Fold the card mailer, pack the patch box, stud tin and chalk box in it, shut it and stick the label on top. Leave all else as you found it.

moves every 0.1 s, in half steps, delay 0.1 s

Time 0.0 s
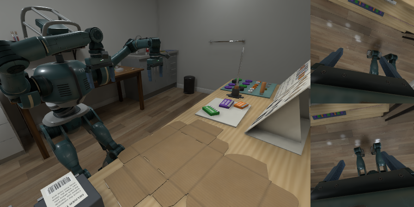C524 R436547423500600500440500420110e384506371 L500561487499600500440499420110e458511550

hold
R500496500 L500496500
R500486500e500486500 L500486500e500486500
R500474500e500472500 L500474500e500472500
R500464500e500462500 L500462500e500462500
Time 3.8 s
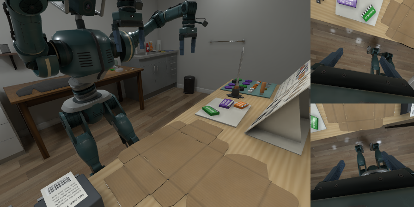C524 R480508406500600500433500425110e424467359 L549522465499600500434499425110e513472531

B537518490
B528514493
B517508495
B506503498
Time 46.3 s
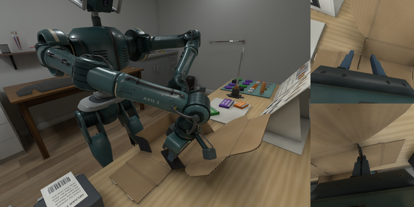C524 R509590340474594523433500426002e455518351 L546590385543582462433500425050e551504462

L469490526495500495500
R500502500497500497500 L447482546494500491500e503500514
R497502503489500488500 L442484551494500491500e503502512
R493502504483500481500 L445492546494500493500e501508504
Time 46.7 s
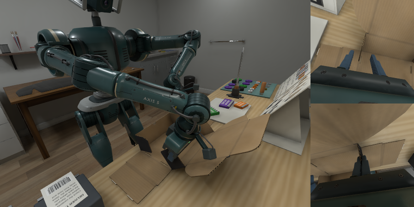C524 R509590340474594523433500426002e455518350 L541588388544580460433500426050e552504465

R489502507480500476500 L452510540
R490504509477500475500 L459526535498500499485
R490508509477498475500 L481540517
R490508509477498475500 L505544497
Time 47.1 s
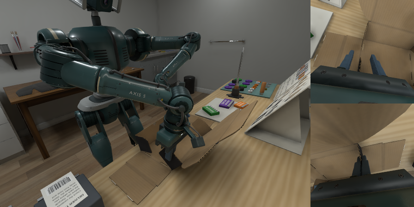C524 R507590342490599509433500426002e443511339 L529589399548577457433500425046e552508465

R488510509478500477500 L524538480
R488512509478500477500e471476484 L532528472e498524500
R488512509478500477500e477478489 L536522469e500528510
R489514507478500477500e482486492 L535522473e500524508
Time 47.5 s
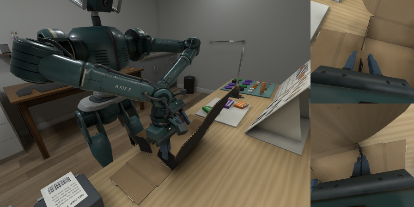C524 R505591344509599492433500426002e434505334 L533596396548576457433500425035e551514464

R491514506480500478500 L522520482e498516499
R491516506480498478500 L509514494
R493512504486500487500
R497508503495500497500 L502508501500500498500
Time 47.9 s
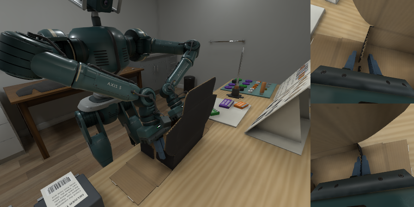C524 R503593346528593476433500425002e430503332 L537599392547577457433499426035e551516465

hold
R500506500
L502508500500500498490
L502502500
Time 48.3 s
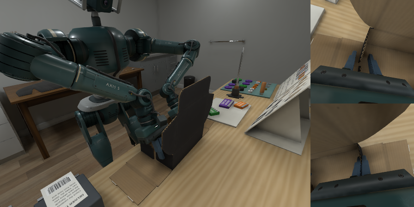C524 R503593346530592473433500426002e430503332 L537599392547577457433500426035e551516465

L502494500500500498469
L502494500
L502496500498500499500
hold
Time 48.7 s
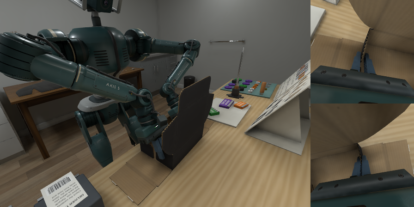C524 R503593346530592473433500426002e430503332 L538598392548577458433500426007e551516465

hold
hold
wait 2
R500506500500500502540
R500506500500500502540
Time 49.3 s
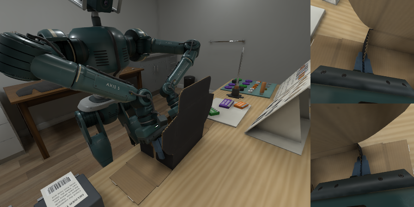C524 R503593346530592474433500426002e430503332 L538598392547577457433499426003e552516466

R500506498500500502540
R500502498500500500532
hold
hold
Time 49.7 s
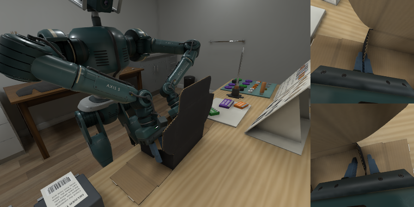C524 R503594346529592474433500426035e430504332 L538598392547577457433499426003e552516466

hold
hold
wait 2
R499488502
R490462509
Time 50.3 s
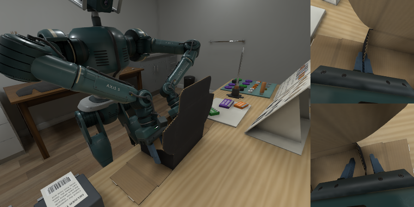C524 R503594346529592474433500426045e430504332 L538598392547577457433499426003e552516466

R482444511500500500460e480462495
R475442508504500499460e467458492
R464450496509500496460 L500500500
R449466477516500490465
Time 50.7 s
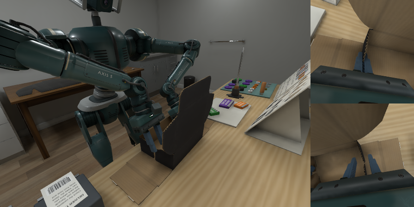C524 R499583348530592476433502425031e425497331 L538598392547577457433499426003e552516466

R439476461523500484500
R433484453527498483500
R428488452527498483500e363510496
R428490452527498485500
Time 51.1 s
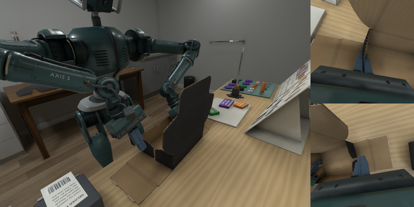C524 R487578341539591489435519427000e401497326 L538598392547577457433499426003e552516466

R427498456524498488500e383534516
R423512461521498493500e396540521
R418524469518496500500
R417530471515494504500
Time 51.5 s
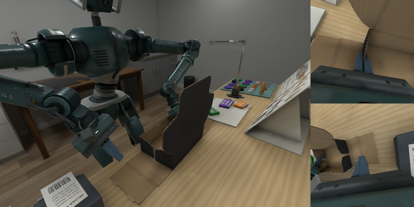C524 R469578330548587507438539432000e375503329 L538597392548577457433500426003e552516466

R431530478512494505500
R462516489
hold
R500502500
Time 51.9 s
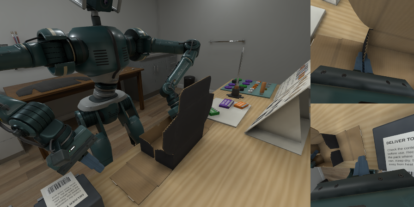C524 R457583327546588514439542433000e364506333 L538598392547577457433499426003e552515466

hold
R500504500e496512501 L500500500498500500500
R499510502 L502500501493500506500
R497518505 L502500501488500509500
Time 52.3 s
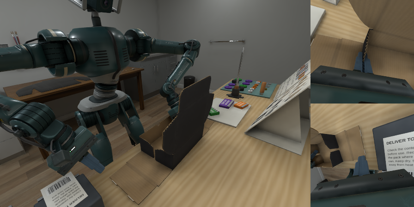C524 R457584327545588514439542433000e364507333 L538598392547577456433498426003e552516466

R499520506 L503500503484500512500
R499522504 L503502503485500514500
R499522504 L503502503484500512500
R505522511 L502500501488500509500
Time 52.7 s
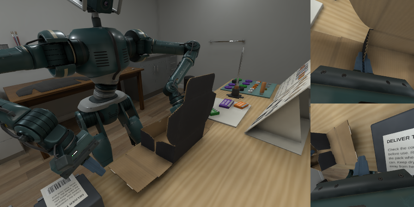C524 R456588328545588514439542433000e365509333 L538598392540576449434485426003e553517473

R520524524 L500502502493500506500
R533518535502500500500
R538498538506498501500
R537482534509496502520 L500500498501502498500
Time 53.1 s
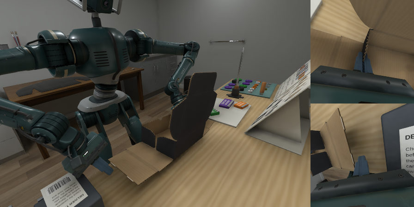C524 R461592333545588515439543433000e369510331 L539597393538575446435480427003e554518477

R535476524510496500500e534490488 L495500495510502491500
R535480518512496499500 L487500489515502486500
R533484510512498499500 L487500489515502486500
R531486507510498500531 L490500492514504488500e492492459
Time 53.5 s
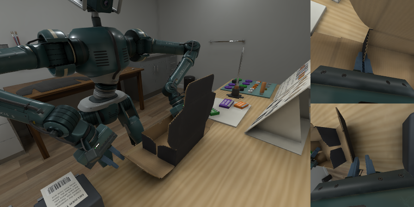C524 R468588338544587523441548435020e375508329 L539598393545577455435494424003e553517471

R536486506509494502500 L493500496506506492500
R541488507511494503540
R545492508513494503538
R542494510513494503500e553502491
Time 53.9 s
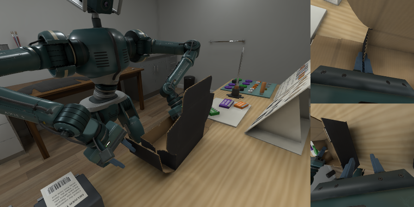C524 R475585339542585532442552437051e383509327 L538598392548577458434500425003e552516466

R543498514511494502500e552502493
R543500516511496502500
R540502521509496502500
R540502527506498501500
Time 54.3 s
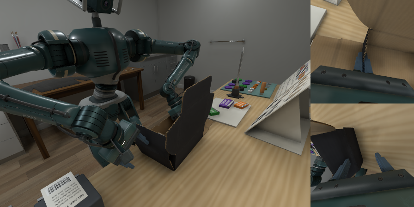C524 R484584342539583541444556439075e393510325 L538598392548577458434500425003e552516466

R537504534502500500500
R536504537500500500497
R534504539e537492501
R534502537500500500493
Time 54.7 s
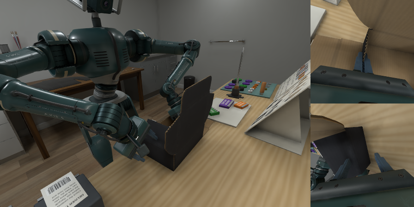C524 R492585349538582543445557439071e401511325 L538598392548577457434500425003e552516466

R530500532498500500500
R523504525495500503490
R514508515492500508500
R509512510485500514500
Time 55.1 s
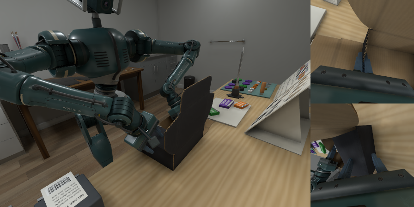C524 R498585355537584541444555438055e409510326 L538598392548577457434500425003e552516466

R503512503476500520500
R498514500471500526492
R497514497469500526500
R497512495469500526495e566456527
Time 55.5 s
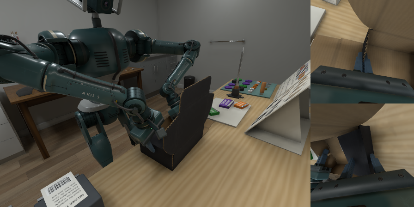C524 R498588356523594526437535430047e419503328 L538598392548577457433500426003e552516466

R497510495469502526500e567464531
R499512494468502522500e556482527
R499518494467502510500e537500518
R500520492467500498500e521506509
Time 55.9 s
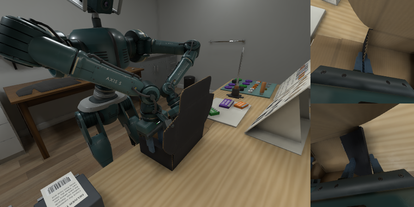C524 R498590355507600503433507426043e432496334 L538598392548577457433500426003e552516466

R504522491466500488500e506516501
R506524490467500481500e501524498
R508524490466498479500e506522501
R509522487466498479500e506534499
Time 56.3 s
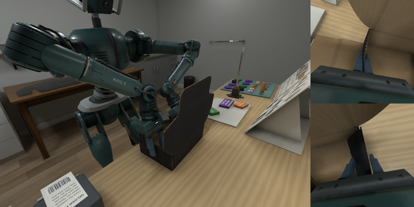C524 R499594353517596479433495426043e435499335 L538598392547577457433500426003e552516466

R509524487466498479500e506542499
R507522488471498482500e509534502
R504512493485498489500e510516506
R501504496495498497489e500508500
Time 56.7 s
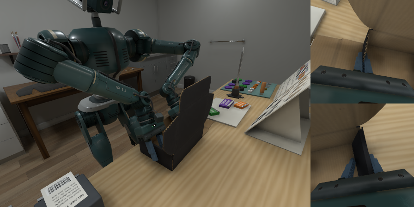C524 R501598351529586459433488427043e437506336 L538598392548577457433500426003e552516466

R497502495e490510494
R492500492500500500490e485510491
R489500488499502502490
R491500488500502502490
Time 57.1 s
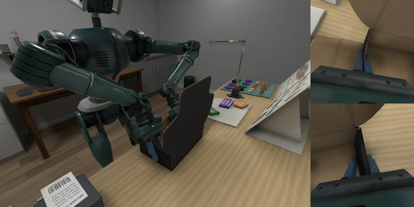C524 R500598350531586459434489426032e435508334 L538598392547577457433500426003e552516466

R493500489503502497490
R494500493507502494490
R497498497508502492500
R500498498509502494497 L502500501
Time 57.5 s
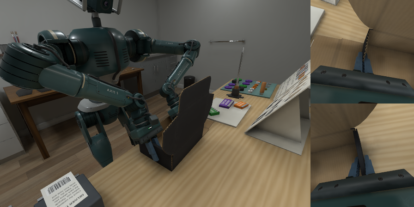C524 R499598349535586464433496426015e431508332 L537598392547577456433499426003e552516466

hold
hold
R500500498500500500487
hold
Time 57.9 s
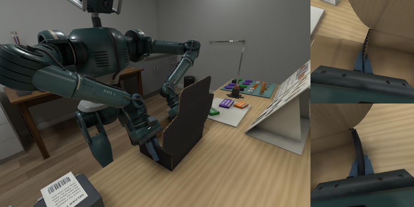C524 R499598349537587467433500426012e428509331 L537598392547576456433499426003e552516466

hold
hold
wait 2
R500508498500502500509
R498518499
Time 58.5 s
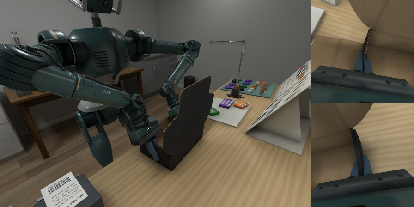C524 R499598349537587467433500426009e428509331 L538598392547576456433499426003e552516466

R498526499
R498530499
R498534499500500502509
R498538499498500500500e512518505
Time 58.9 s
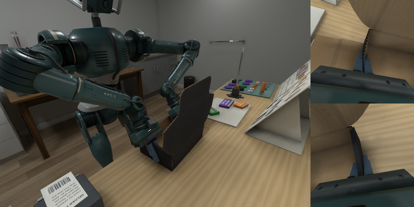C524 R499600349537587467433501426010e428511331 L538598392548577457433500426003e552516466

R497538497
hold
hold
hold
